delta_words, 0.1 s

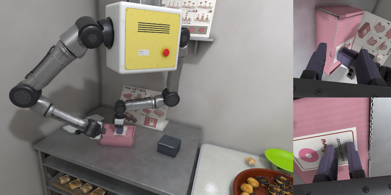R -143 633 1074, 0 100 0, -4 0 -100, 20. L -246 579 962, 3 57 82, 3 -82 57, 50. Base. Camera 722, 2 34 94, 100 -5 0

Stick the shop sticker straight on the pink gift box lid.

R right 2 down 8 tipaway 0 L right 1 away 1 tipaway 0 B500500500
